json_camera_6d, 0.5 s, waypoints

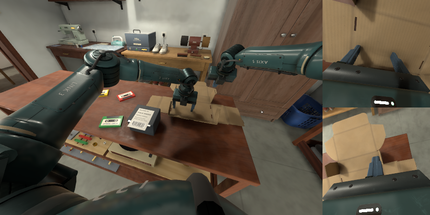R 296 -126 591, 16 30 94, 96 19 -23, 0. L 122 1 604, 7 58 81, 96 19 -21, 87. Base. Head 17 41. Camera 415, 0 -75 -66
{"right": {"position": [0.296, -0.126, 0.591], "rotation": [0.246, -0.934, 0.259, 0.956, 0.189, -0.225], "gripper": 0.000}, "left": {"position": [0.122, 0.001, 0.604], "rotation": [0.274, -0.796, 0.540, 0.959, 0.187, -0.212], "gripper": 0.087}, "base": [0.000, 0.000, 0.000], "head": [0.299, 0.721]}

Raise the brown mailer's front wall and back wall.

{"right": {"position": [0.296, -0.125, 0.593], "rotation": [0.246, -0.934, 0.258, 0.955, 0.189, -0.227], "gripper": 0.000}, "left": {"position": [0.119, 0.022, 0.608], "rotation": [0.293, -0.767, 0.571, 0.955, 0.210, -0.207], "gripper": 0.088}, "base": [0.000, 0.000, 0.000], "head": [0.299, 0.720]}
